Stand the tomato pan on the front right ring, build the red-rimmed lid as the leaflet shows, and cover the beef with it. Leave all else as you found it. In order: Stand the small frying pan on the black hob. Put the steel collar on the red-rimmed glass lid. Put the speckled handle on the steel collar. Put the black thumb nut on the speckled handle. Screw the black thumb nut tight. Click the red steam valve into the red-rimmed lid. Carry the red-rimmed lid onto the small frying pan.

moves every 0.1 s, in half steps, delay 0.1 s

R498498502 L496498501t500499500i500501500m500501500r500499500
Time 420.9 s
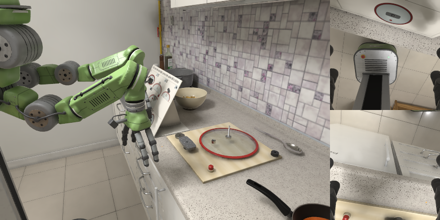C523 R474598402500600500441500580126t518426647i518574647m482574647r482426647e402563404 L462598494500600500560500420126t518574647i518426647m482426647r482574647e387551488

R498490512503508494500t500506500i500494500m500494500r500506500 L490492512498482502500t500494500i500506500m500506500r500494500
R501480531508520487500t500512500i500489500m500489500r500511500 L480484531495454505500t500488500i500512500m500512500r500488500
R504468556513534476500t500511500i500489500m500489500r500511500 L471478548493432507500t500489500i500511500m500511500r500488500
R506458576516548466500t500509499i500490499m500490499r500510499 L465476557491424506500t500491500i500511500m500511500r500489500
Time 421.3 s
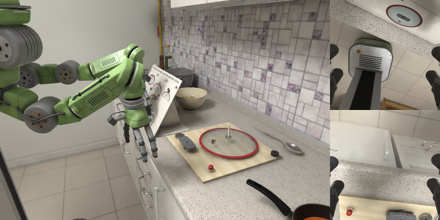C523 R475595408509599504452501588110t518437647i518563647m482563647r482437647e400567405 L459596499497600497580500439110t518563647i518437647m482437647r482563647e386550491

R508450591515556460500t500506500i500489500m500489500r500511500e476544508 L465476559487420506500t500494500i500511500m500511500r500489500e483490536
R509446595514558458500t500505500i500489500m500489500r500511500e474528507 L465476557487420506500t500495500i500511500m500511500r500489500e477480535
R511446598510558455500t500505500i500488500m500488500r500512500e487510504 L464476554487420504500t500495500i500511500m500511500r500489500e470482531
R509448597504560454500t500507500i500496500m500496500r500504500e489508504 L464474554487420502500t500493500i500511500m500511500r500489500e466496530
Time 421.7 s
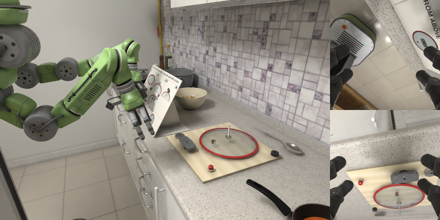C523 R478584427540592502491502600090t518444647i518550647m482550647r482450647e395574406 L452591511500599486600500493089t518555647i518450647m482450647r482550647e381547498

R509448595500558453500t500508500i500496500m500496500r500504500 L464474554488420500500t500492500i500511500m500511500r500489500e462502528
R511450594498556455500i500499500m500499500r500501500 L463476556488420498500t500492500i500504500m500504500r500495500e461510523
R510458581495548462500t500509500i500478498m500478498r500522498 L463476556489420496500t500491500i500505500m500505500r500495500e460522521
R507468564495536473500t500499500i500498500m500498500r500502500e520492534 L466476555489420494500t500491500i500504500m500504500e460530517
